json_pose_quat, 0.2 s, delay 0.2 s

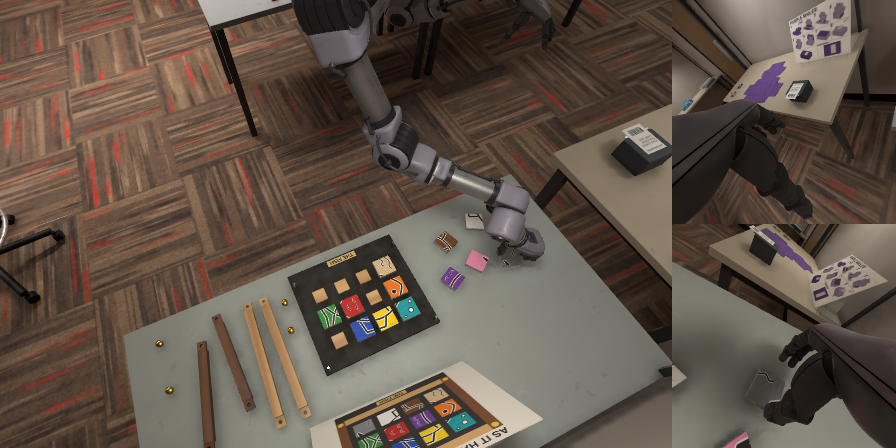R 563 -206 56, 0 0 -100, 87 50 0, 62, tips 14 8 124, 24 85 126, 5 85 125, -11 40 66, -27 38 59. L 410 340 311, 0 0 -100, -98 -18 0, 96, tips 15 12 123, 26 -105 124, 5 -106 125, -16 -106 122, -40 -102 103. Base. Camera 304 -801 1031, -22 44 -87, 92 38 -5
{"right": {"position": [0.563, -0.206, 0.056], "rotation": [0.000, -0.500, -0.866, -0.001], "gripper": 0.062, "thumb": [0.014, 0.008, 0.124], "index": [0.024, 0.085, 0.126], "middle": [0.005, 0.085, 0.125], "ring": [-0.011, 0.040, 0.066], "little": [-0.027, 0.038, 0.059]}, "left": {"position": [0.410, 0.340, 0.311], "rotation": [0.001, 0.767, -0.642, 0.000], "gripper": 0.096, "thumb": [0.015, 0.012, 0.123], "index": [0.026, -0.105, 0.124], "middle": [0.005, -0.106, 0.125], "ring": [-0.016, -0.106, 0.122], "little": [-0.040, -0.102, 0.103]}, "base": [0.000, 0.000, 0.000]}

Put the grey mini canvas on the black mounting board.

{"right": {"position": [0.563, -0.207, 0.041], "rotation": [-0.001, -0.498, -0.867, -0.002], "thumb": [0.015, 0.008, 0.124], "middle": [0.005, 0.086, 0.125]}}
